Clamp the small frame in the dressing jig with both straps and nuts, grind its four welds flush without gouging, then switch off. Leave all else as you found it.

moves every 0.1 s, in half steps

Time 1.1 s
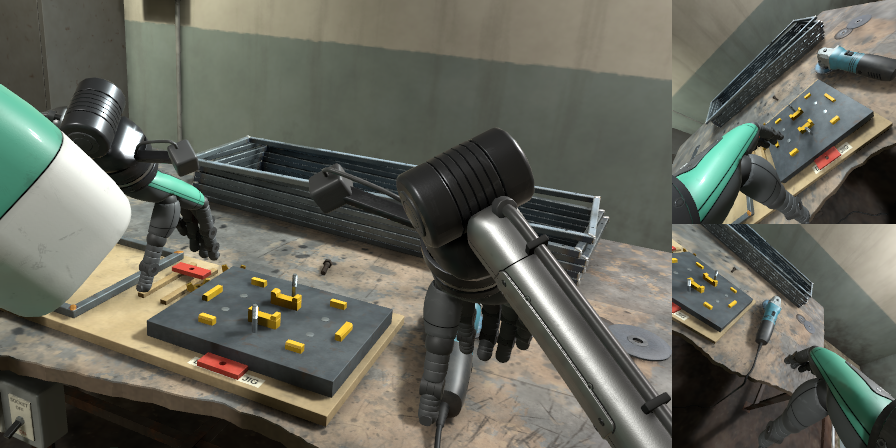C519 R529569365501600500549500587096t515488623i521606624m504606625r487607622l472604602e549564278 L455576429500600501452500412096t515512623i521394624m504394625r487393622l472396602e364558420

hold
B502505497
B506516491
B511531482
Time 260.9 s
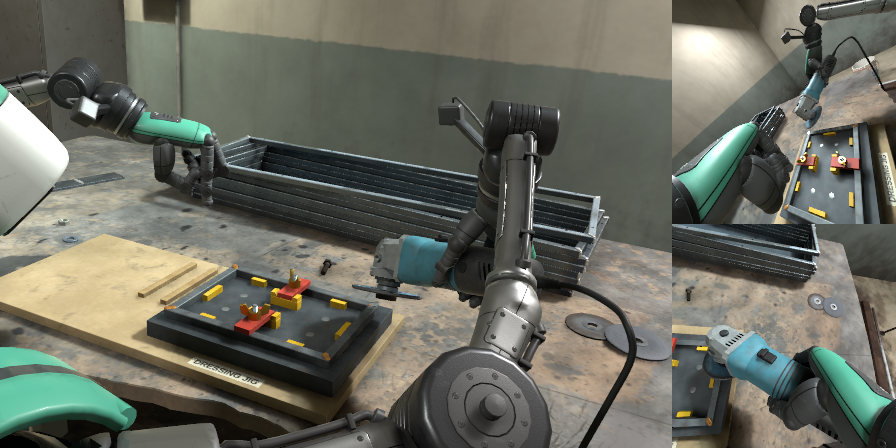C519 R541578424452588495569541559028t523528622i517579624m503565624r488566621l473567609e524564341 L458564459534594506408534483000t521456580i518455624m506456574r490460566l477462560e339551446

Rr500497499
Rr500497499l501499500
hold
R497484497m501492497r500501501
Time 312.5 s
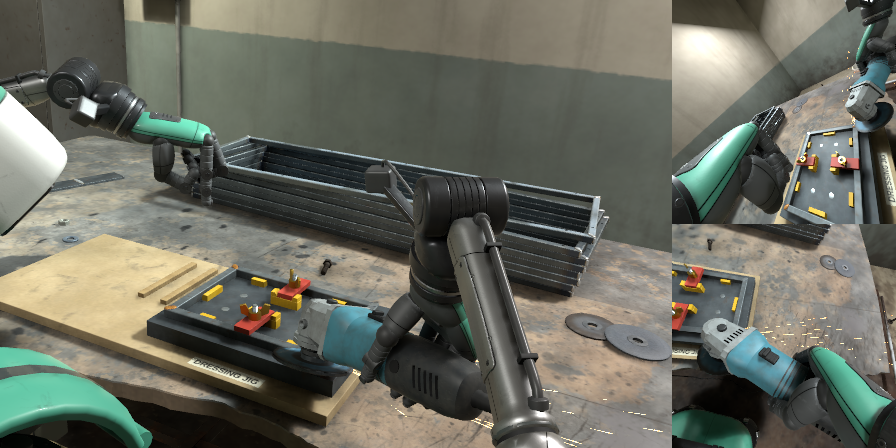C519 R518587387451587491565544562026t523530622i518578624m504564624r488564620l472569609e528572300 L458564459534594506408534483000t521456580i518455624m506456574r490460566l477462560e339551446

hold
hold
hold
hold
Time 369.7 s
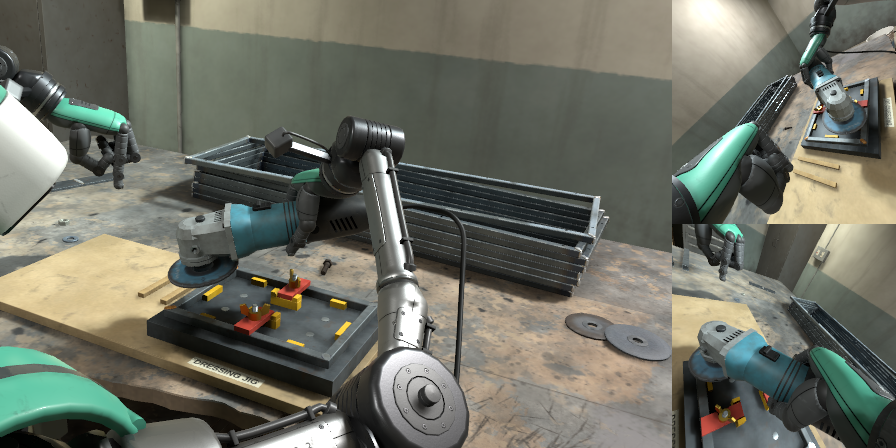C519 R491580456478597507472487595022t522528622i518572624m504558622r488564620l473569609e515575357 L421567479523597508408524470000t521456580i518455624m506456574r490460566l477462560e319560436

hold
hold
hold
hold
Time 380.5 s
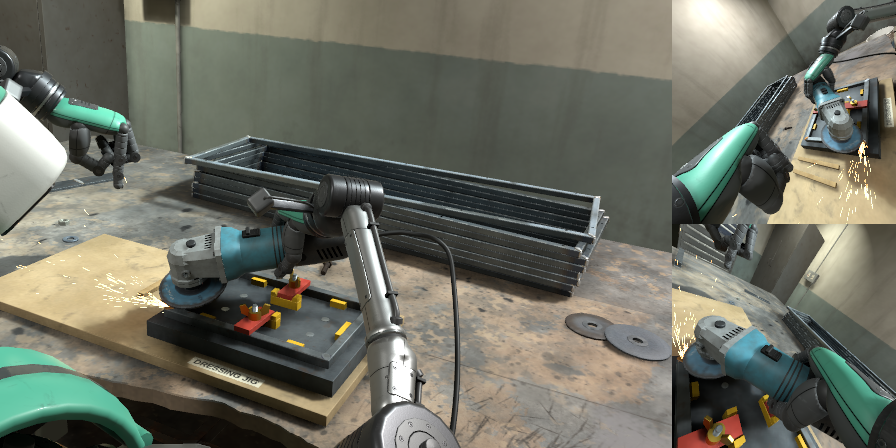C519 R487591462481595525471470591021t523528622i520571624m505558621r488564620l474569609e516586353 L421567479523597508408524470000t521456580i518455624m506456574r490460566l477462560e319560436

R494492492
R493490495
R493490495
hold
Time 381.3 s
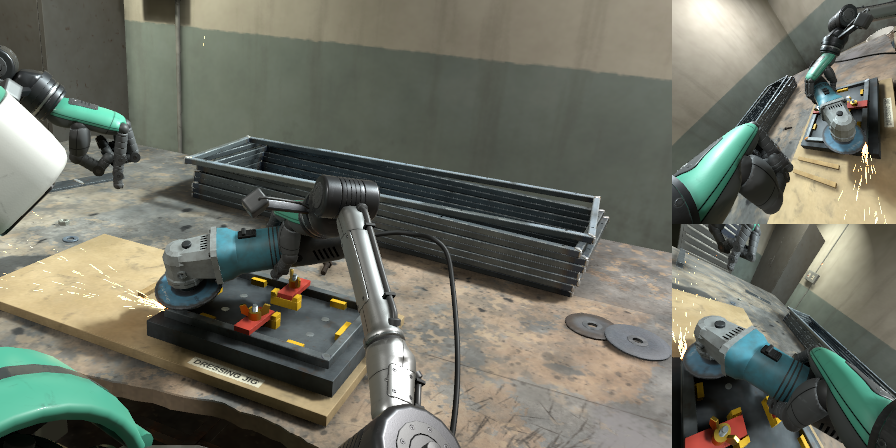C519 R486591461481595525471470591021t523528622i520571624m505558621r488564620l474569609e516586353 L421567479523597508408524470000t521456580i518455624m506456574r490460566l477462560e319560436

R497492497501500502500
hold
hold
hold
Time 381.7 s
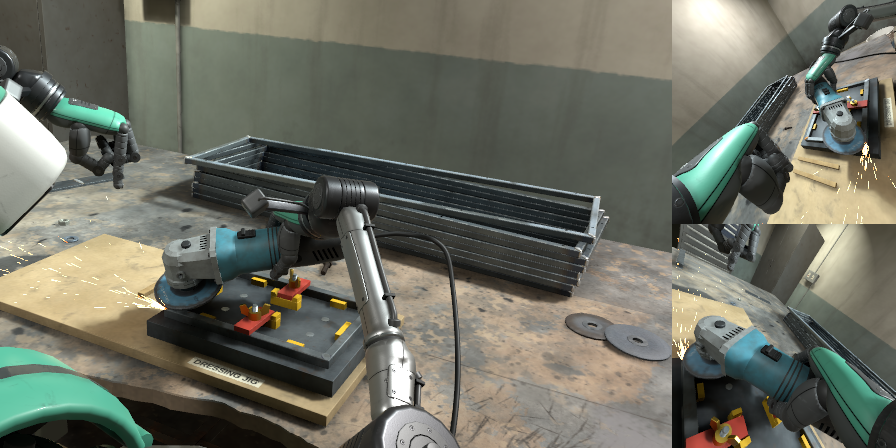C519 R486591461480595525471470591021t523528622i520571624m505558621r488564620l474569609e516587353 L421567479523597508408524470000t521456580i518455624m506456574r490460566l477462560e319560436

hold
R500490497
R503490497
R506490498
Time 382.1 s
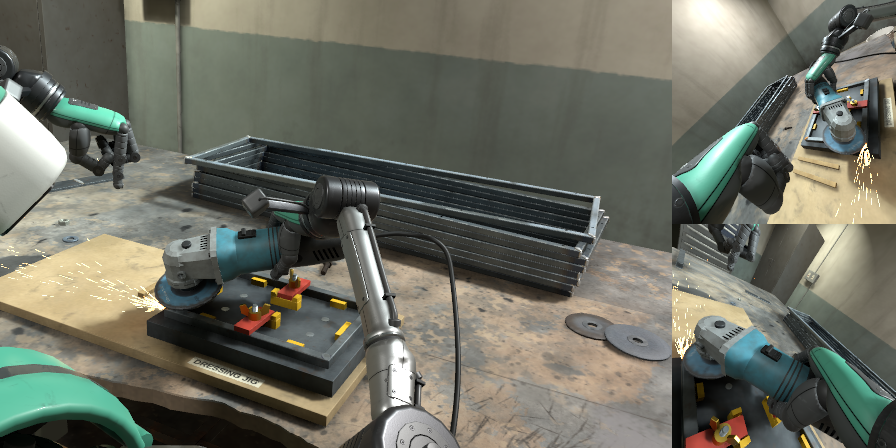C519 R486591461480595525471470591021t523528622i520571624m505558621r488564620l474569609e516587352 L421567479523597508408524470000t521456580i518455624m506456574r490460566l477462560e319560436

R507490499
R506490500
R503490500
R503490500
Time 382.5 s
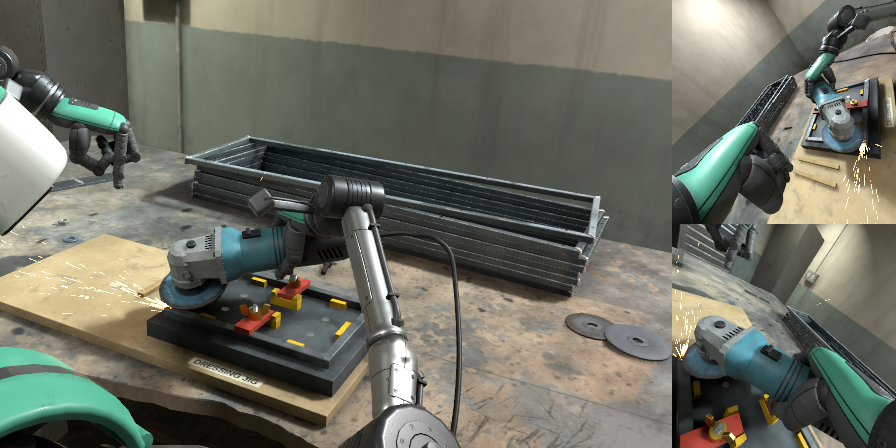C519 R488591461480595525471470591021t523528622i520571624m505558621r488564620l474569609e516586353 L421567479523597508408524470000t521456580i518455624m506456574r490460566l477462560e319560436

hold
hold
hold
hold
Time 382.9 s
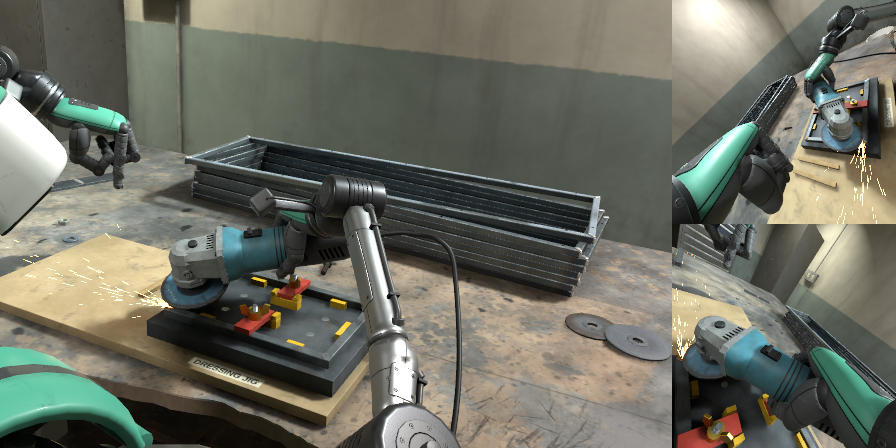C519 R488591462481595525471470591021t523528622i520571624m505558621r488564620l474569609e516586353 L421567479523597508408524470000t521456580i518455624m506456574r490460566l477462560e319560436

hold
hold
hold
R499490498501498502500t500535485l499499500
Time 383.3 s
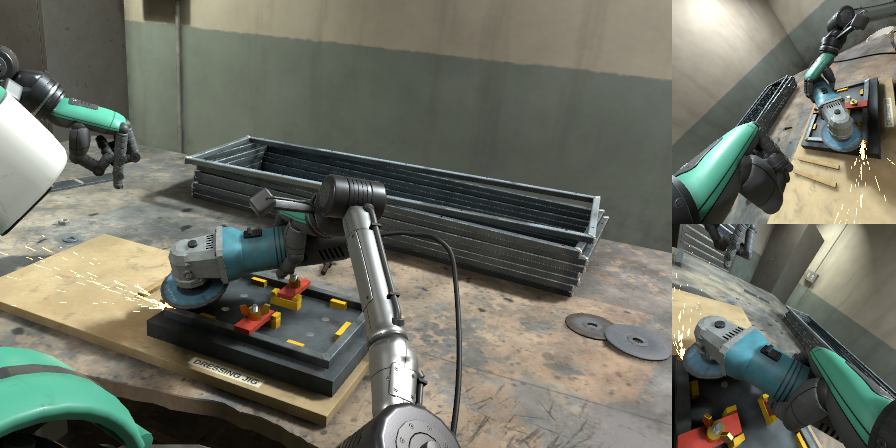C519 R488591462481595525471470591021t523528622i520571624m505558621r488564620l474569609e516586353 L421567479523597508408524470000t521456580i518455624m506456574r490460566l477462560e319560436

hold
R497490497
R496490495501500502500
R495490494
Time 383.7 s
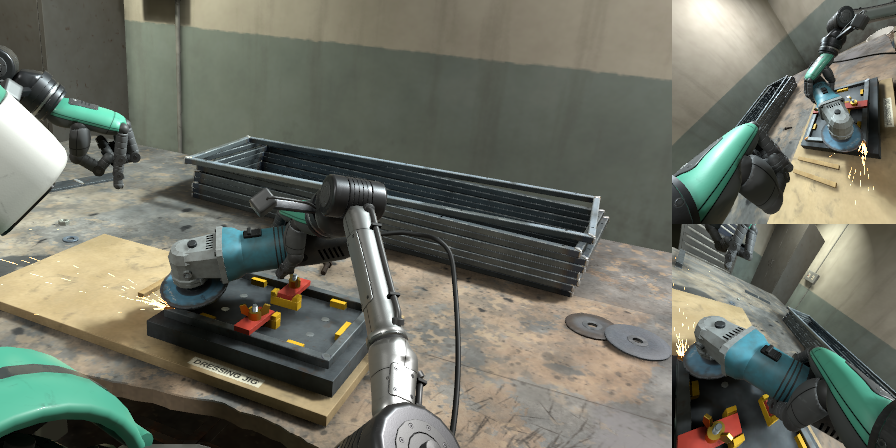C519 R488591462480595525471470591021t523528622i520571624m505558621r488564620l473569609e516586353 L421567479523597508408524470000t521456580i518455624m506456574r490460566l477462560e319560436

R494490492
R494490492
R495490494m499499500l501498500
R495490494
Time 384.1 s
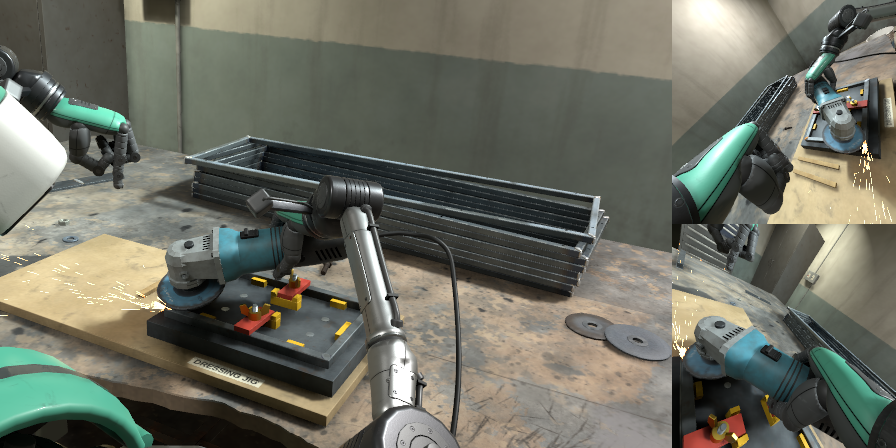C519 R487591461480595525471470591021t523528622i520571624m504558621r488564620l473569609e516587352 L421567479523597508408524470000t521456580i518455624m506456574r490460566l477462560e319560436

hold
hold
hold
hold
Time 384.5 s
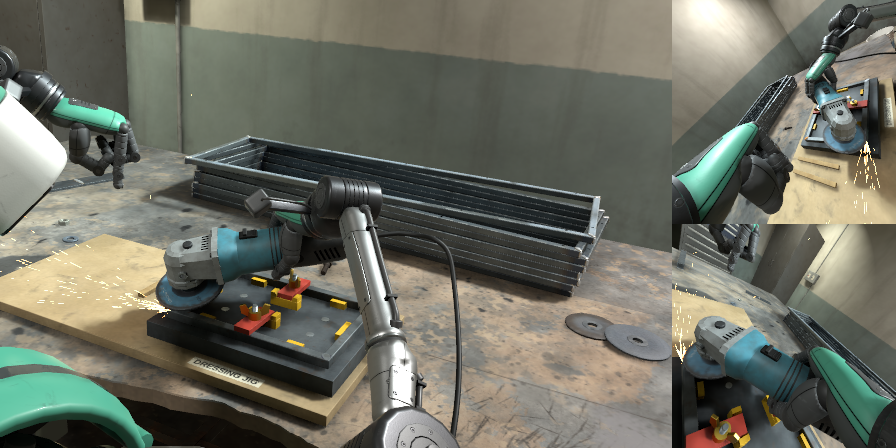C519 R486591461480595525471470591021t523528622i520571624m504558622r488564620l474569609e516587352 L421567479523597508408524470000t521456580i518455624m506456574r490460566l477462560e319560436

R497490497
hold
hold
hold
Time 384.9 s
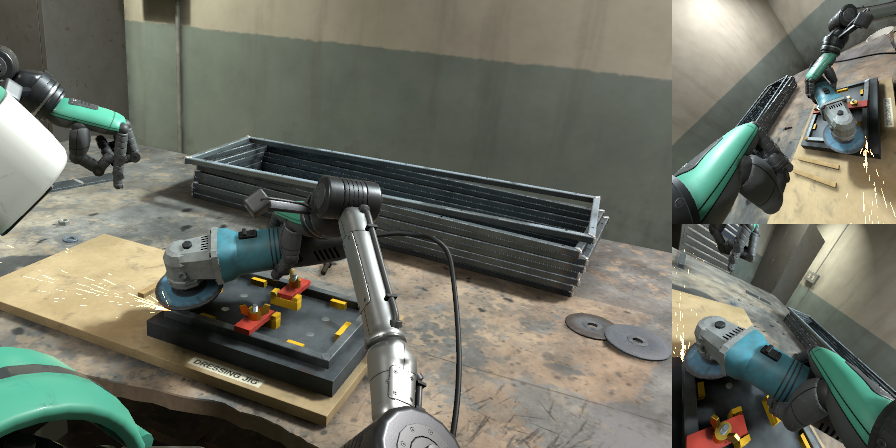C519 R486591461480595525471470591021t523528622i520571624m504558622r488564620l474569609e516587352 L421567479523597508408524470000t521456580i518455624m506456574r490460566l477462560e319560436

hold
hold
hold
R500490497
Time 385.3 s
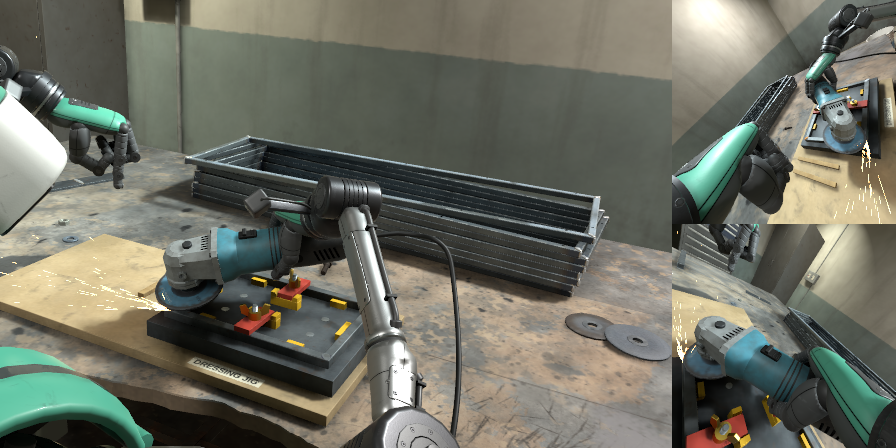C519 R486591461480595525471470591021t523528622i520571624m504558622r488564620l474569609e516587352 L421567479523597508408524470000t521456580i518455624m506456574r490460566l477462560e319560436

R502490499
R504490499
R504490499
R504490499
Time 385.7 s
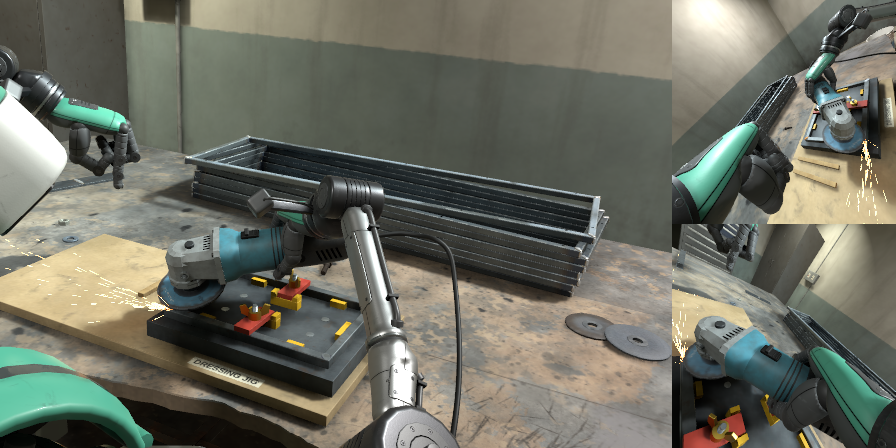C519 R487591461480595525471470591021t523528622i520571624m504558622r488564620l474569609e516587352 L421567479523597508408524470000t521456580i518455624m506456574r490460566l477462560e319560436

R503490500
R503490500
hold
hold
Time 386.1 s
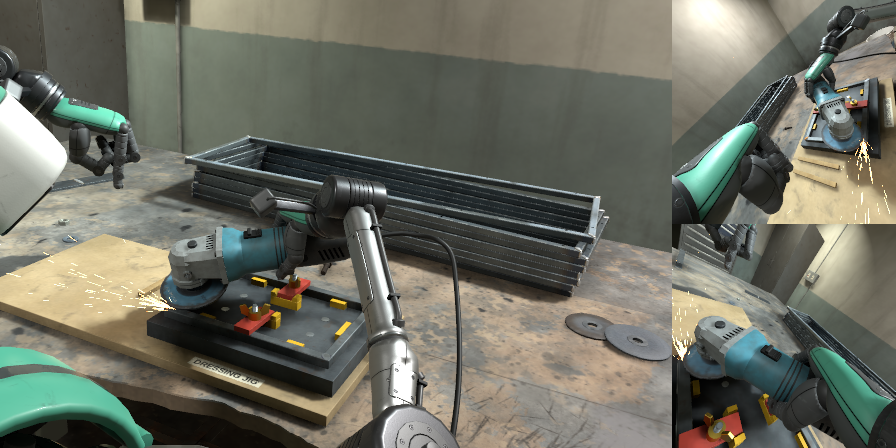C519 R488591461480595525471470591021t523528622i520571624m504558622r488564620l474569609e516587353 L421567479523597508408524470000t521456580i518455624m506456574r490460566l477462560e319560436

R499490498
hold
hold
Rt499535485l499499500
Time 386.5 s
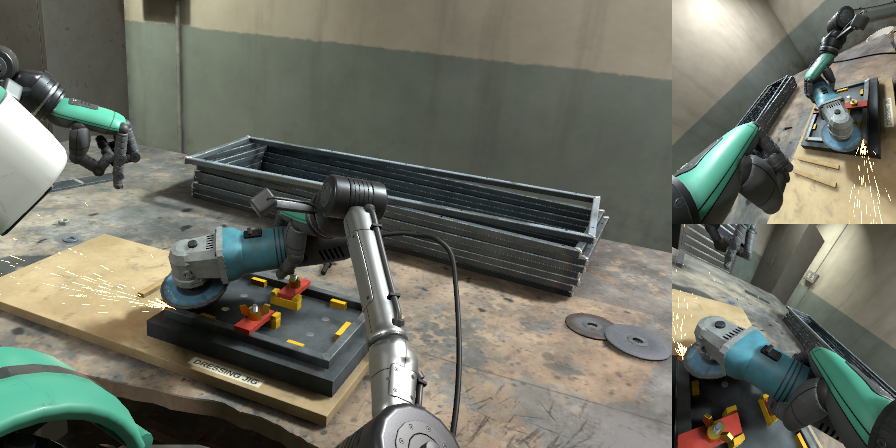C519 R488591462480595525471470591021t523528622i520571624m504558622r488564620l474569609e516587353 L421567479523597508408524470000t521456580i518455624m506456574r490460566l477462560e319560436

hold
hold
hold
hold
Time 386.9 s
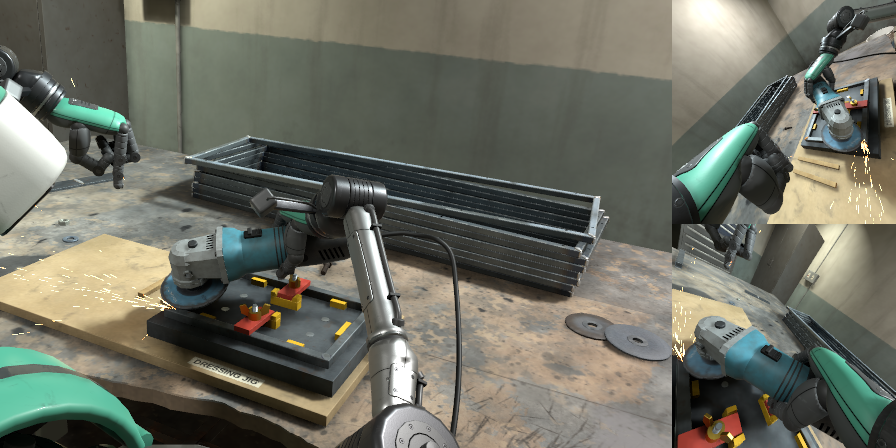C519 R488591462480595525471470591021t523528622i520571624m504558622r488564620l473569609e516587353 L421567479523597508408524470000t521456580i518455624m506456574r490460566l477462560e319560436

hold
R499490496
R498490494
R495490494
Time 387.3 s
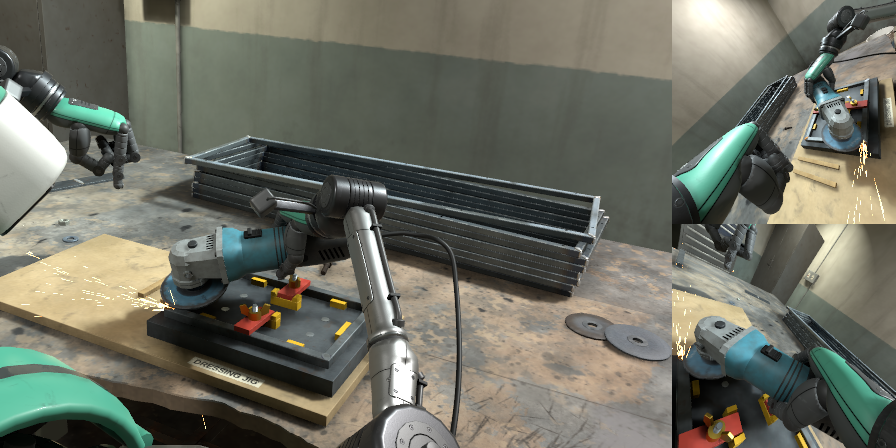C519 R488591461480595525471470591021t522528622i520571624m504558622r488564620l473569609e516587353 L421567479523597508408524470000t521456580i518455624m506456574r490460566l477462560e319560436

R495490494
R492490494
hold
R493490495
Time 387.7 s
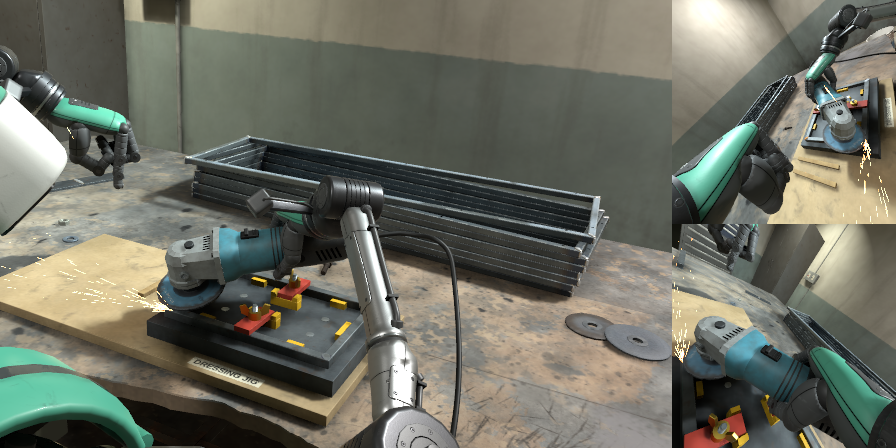C519 R487591461480595525471470591021t522528622i520571624m504558622r488564620l473569609e516587352 L421567479523597508408524470000t521456580i518455624m506456574r490460566l477462560e319560436

R496490495
hold
R499490496m501499499l501498500
hold
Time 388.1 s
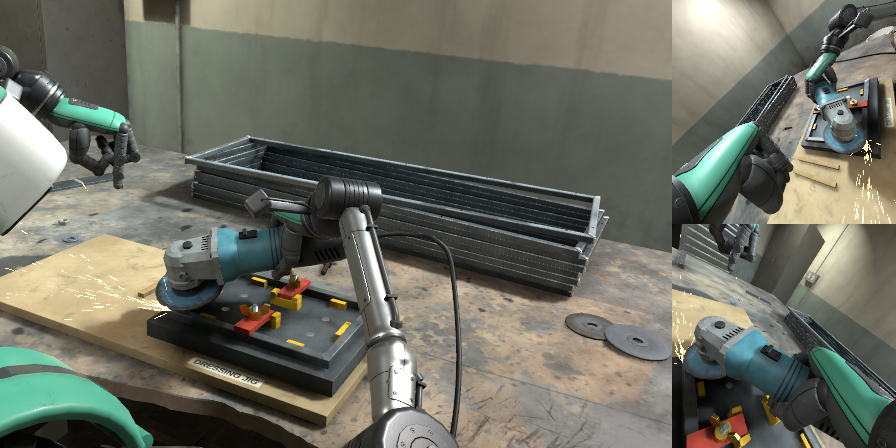C519 R486591460480595525471470591021t522528622i520571624m504558621r488564620l473569609e516587352 L421567479523597508408524470000t521456580i518455624m506456574r490460566l477462560e319560436

hold
hold
hold
hold
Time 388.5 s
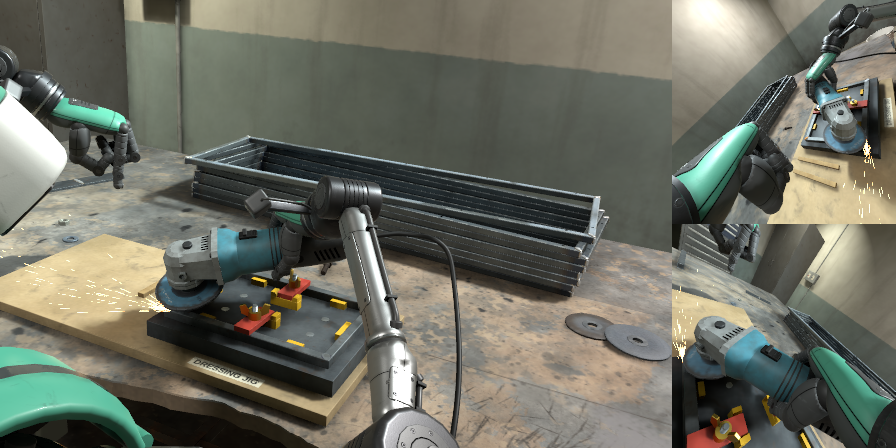C519 R486591460480595525471470591021t522528622i520571624m504558621r488564620l473569609e516587352 L421567479523597508408524470000t521456580i518455624m506456574r490460566l477462560e319560436

hold
hold
hold
hold
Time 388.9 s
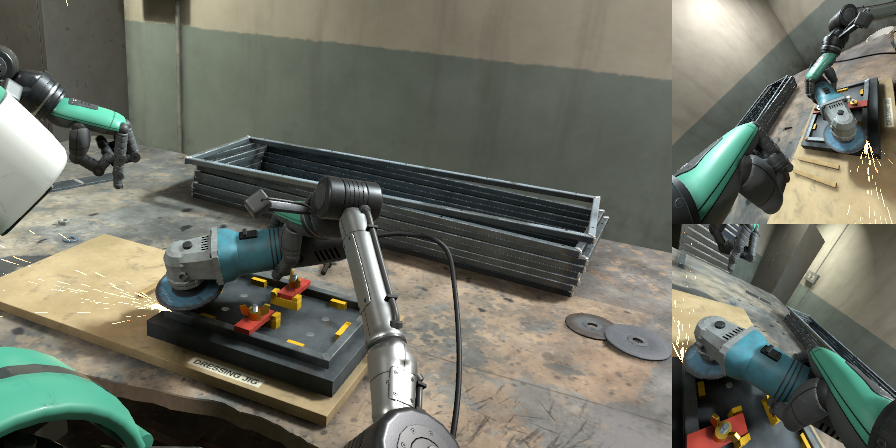C519 R486591460480595525471470591021t522528622i520571624m504558621r488564620l473569609e516587352 L421567479523597508408524470000t521456580i518455624m506456574r490460566l477462560e319560436

hold
hold
R502490499
R503490500
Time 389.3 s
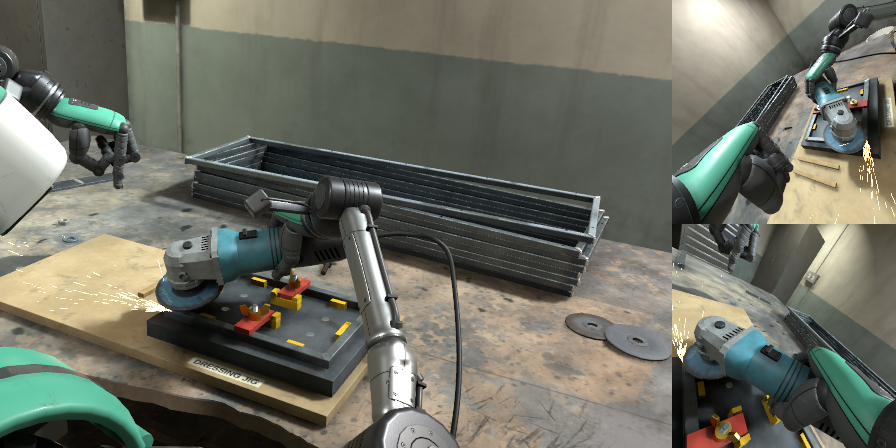C519 R487591461480595525471470591021t522528622i520571624m504558621r488564620l473569609e516587352 L421567479523597508408524470000t521456580i518455624m506456574r490460566l477462560e319560436

R503490500
R503490500
R504490502503500500500
hold
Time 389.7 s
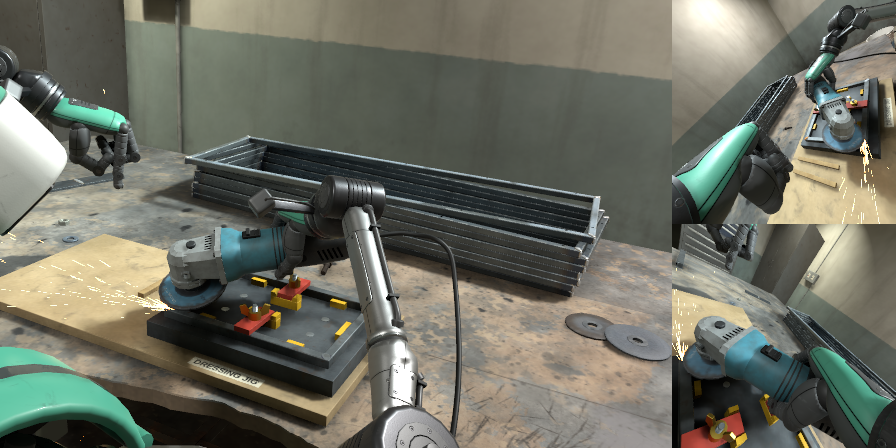C519 R488591461480595525471469591021t522528622i520571624m504558621r488564620l473569609e516587353 L421567479523597508408524470000t521456580i518455624m506456574r490460566l477462560e319560436

R502490499
hold
hold
hold
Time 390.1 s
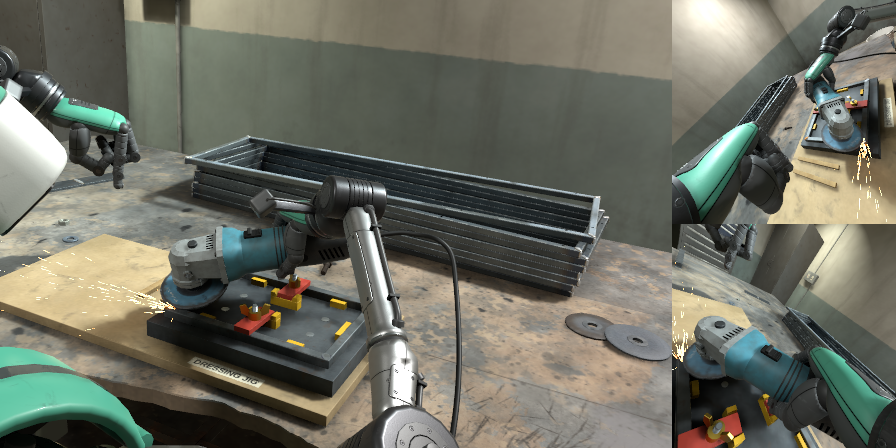C519 R488591462480595526471469591021t522528622i520571624m505558621r488564620l473568609e516587353 L421567479523597508408524470000t521456580i518455624m506456574r490460566l477462560e319560436

hold
hold
R500490497
hold
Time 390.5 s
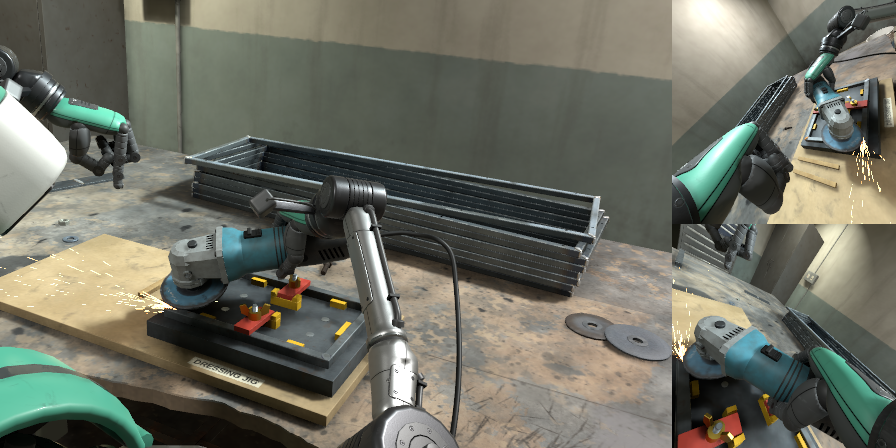C519 R488591462480595526471469591021t522528622i520571624m505558621r488564620l473568609e516587353 L421567479523597508408524470000t521456580i518455624m506456574r490460566l477462560e319560436

hold
hold
hold
hold
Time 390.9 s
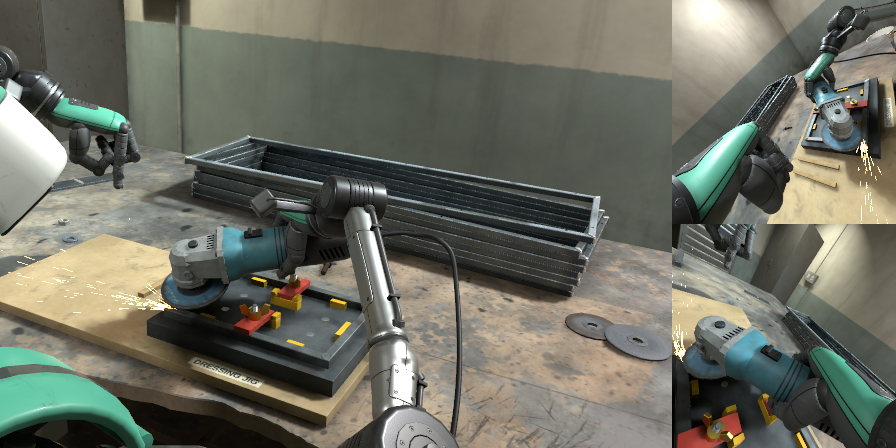C519 R488591462480595526471469591021t522528622i520571624m505558621r488564620l473568609e516587353 L421567479523597508408524470000t521456580i518455624m506456574r490460566l477462560e319560436

hold
R497490497
R496490495
R495490494
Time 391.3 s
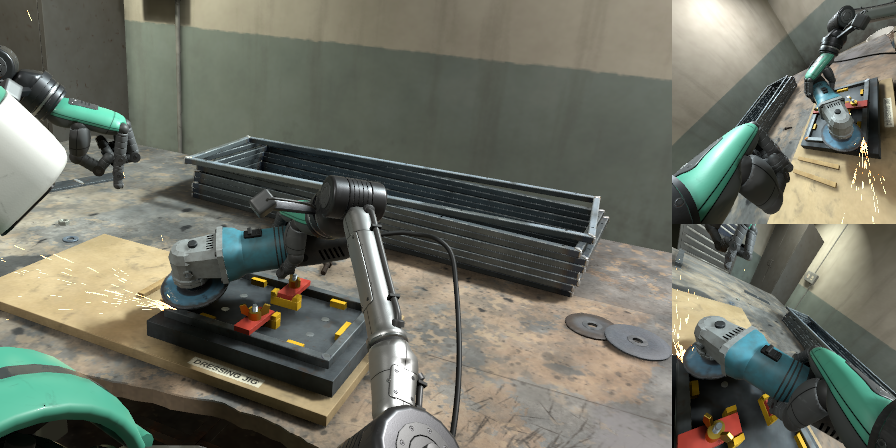C519 R488591461480595526471469591021t522528622i520571624m505558621r488564620l473568609e516587353 L421567479523597508408524470000t521456580i518455624m506456574r490460566l477462560e319560436

R494490492
R494490492
R492490494l502498500
hold
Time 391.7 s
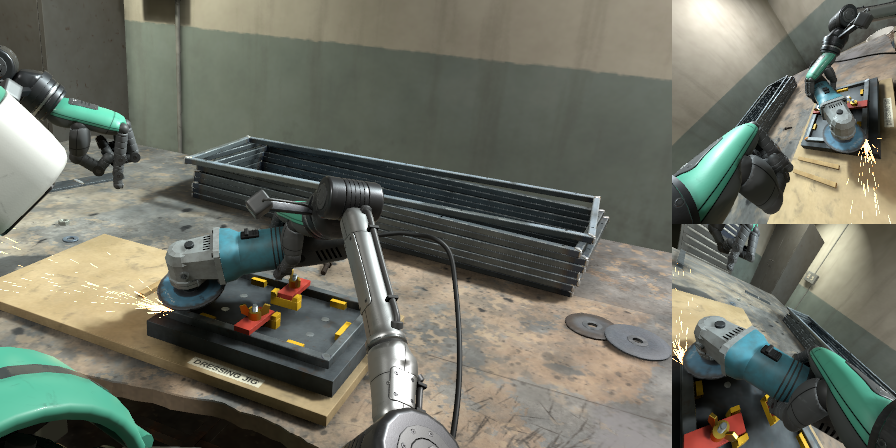C519 R487591461480595526471469591021t522528622i520571624m505558621r488564620l474569609e516587352 L421567479523597508408524470000t521456580i518455624m506456574r490460566l477462560e319560436

R496492495
Rl500499500
hold
hold
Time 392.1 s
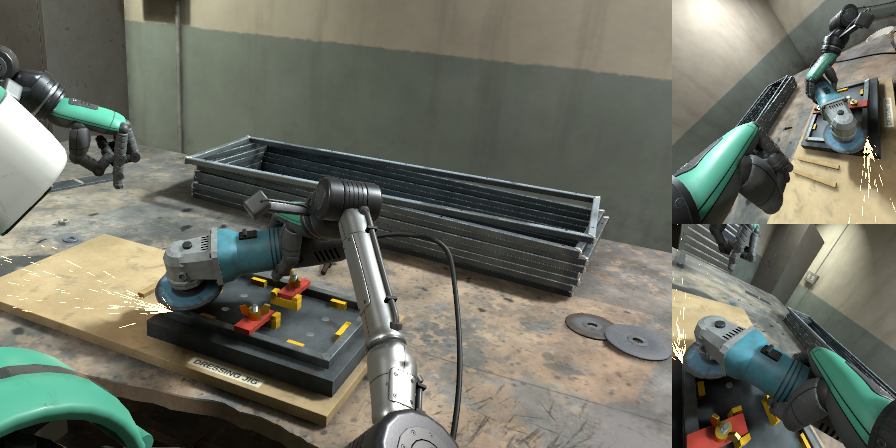C519 R486591460480595526471469591021t523528622i520571624m505558621r488564620l474569609e516587352 L421567479523597508408524470000t521456580i518455624m506456574r490460566l477462560e319560436

hold
hold
hold
hold
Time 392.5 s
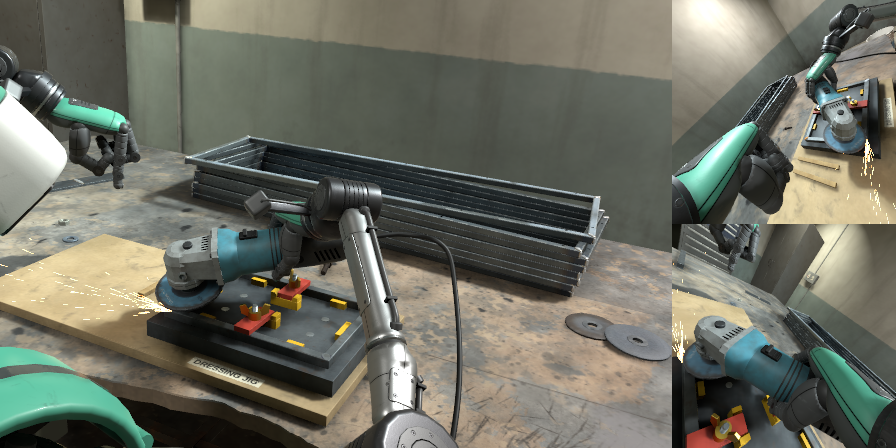C519 R486591460480595526471469591021t522528622i520571624m505558621r488564620l474569609e516587352 L421567479523597508408524470000t521456580i518455624m506456574r490460566l477462560e319560436

hold
hold
hold
R499490498
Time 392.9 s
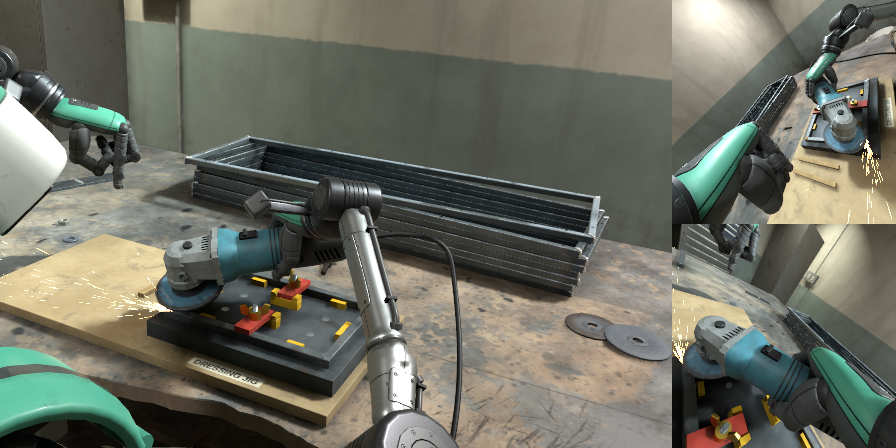C519 R486591460480595526471469591021t522528622i520571624m505558621r488564620l474569609e516587352 L421567479523597508408524470000t521456580i518455624m506456574r490460566l477462560e319560436

R502490499
R503490500
R504490502
R504490502
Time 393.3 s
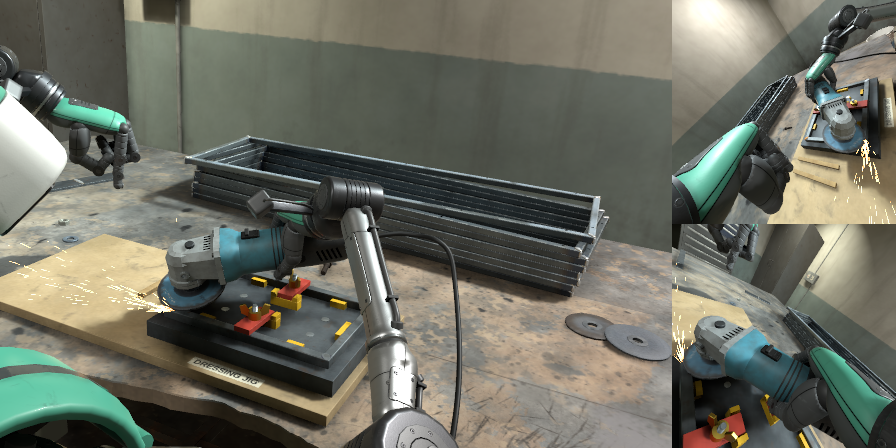C519 R487591461480595526471469591021t522528622i520571624m505558621r488564620l474569609e516587352 L421567479523597508408524470000t521456580i518455624m506456574r490460566l477462560e319560436

R504490502
R503490500
R502490499
hold
